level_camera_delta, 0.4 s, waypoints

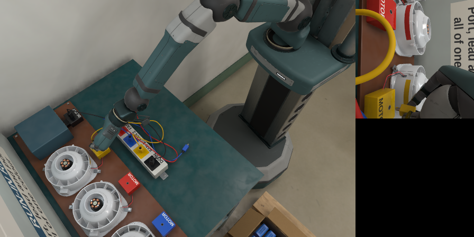R -285 835 423, -62 76 22, -36 -2 -93, 1, tips 14 34 124, 16 56 126, 7 45 63. Camera 914, -1 85 53, 100 1 0

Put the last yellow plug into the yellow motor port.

R500503500509490513499t504533484i507467482m500500500
